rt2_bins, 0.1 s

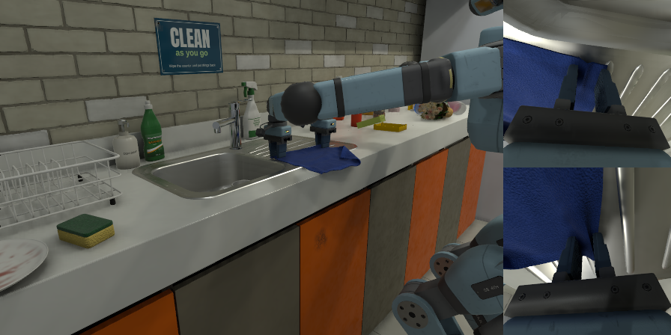R 641 86 936, 1 1 -100, 99 -15 0, 19. L 672 318 938, 0 0 -100, 100 -5 0, 26. Camera -126 1160 1228, 72 -64 -28, -67 -74 -4

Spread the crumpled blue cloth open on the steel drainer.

0 128 128 128 128 128 128 230 128 128 128 128 128 128 211
